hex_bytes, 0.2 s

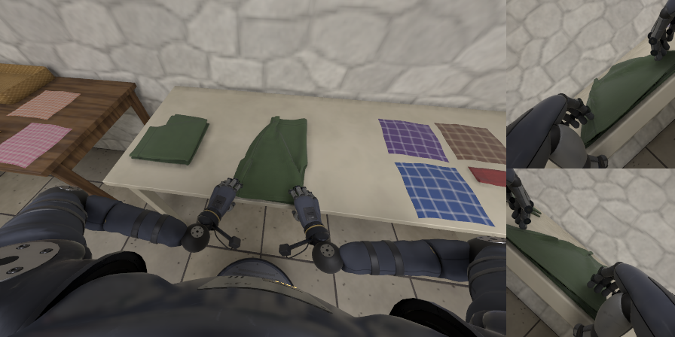R 147 580 254, -7 83 56, -11 -56 82, 59, tips 15 10 124, 21 84 125, 4 84 125, -13 85 122, -28 85 109. L -64 579 283, 21 83 52, -32 56 -76, 59, tips 15 -10 125, 21 -84 125, 4 -84 125, -13 -85 122, -28 -88 109. Base. Head 8 55. Camera 1394, 0 82 57, 100 0 0

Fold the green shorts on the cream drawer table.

7EC81582484F80780349B7FF7DF80080082680080082780080082B8008018118007E57EE81B7AE8077FC4A67FF8248008007D98018007D48008007DA800800800800800800800800800
